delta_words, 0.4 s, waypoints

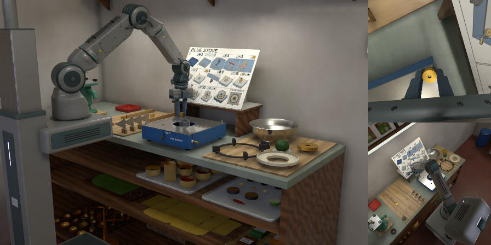R -17 417 1958, -1 100 0, 85 0 52, 25. Base. Camera 508, 0 23 97, 100 0 0

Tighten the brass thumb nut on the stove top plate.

R away 1 cw 3 close 25 B500500500
